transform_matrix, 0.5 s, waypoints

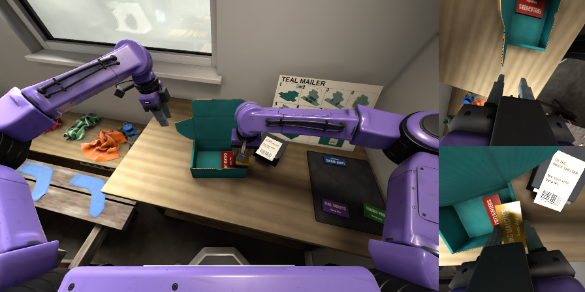R 490 -91 132, 17 -2 -99, -9 -100 1, 48. L 560 195 239, -1 -12 -99, -100 0 1, 33. Base. Head 0 52. Camera 125 0 635, 61 0 -79, 0 -100 0
right matrix: 0.981 -0.095 0.169 0.490 -0.093 -0.995 -0.021 -0.091 0.170 0.005 -0.985 0.132; gripper: 0.048
left matrix: 0.004 -1.000 -0.014 0.560 -0.992 -0.002 -0.124 0.195 0.124 0.015 -0.992 0.239; gripper: 0.033
base: 0.000 0.000 0.000
head: -0.001 0.908

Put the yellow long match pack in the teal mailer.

right matrix: 0.985 0.005 0.170 0.508 0.004 -1.000 0.002 0.041 0.170 -0.001 -0.985 0.127; gripper: 0.043
left matrix: 0.004 -1.000 -0.014 0.559 -0.992 -0.002 -0.125 0.195 0.125 0.015 -0.992 0.239
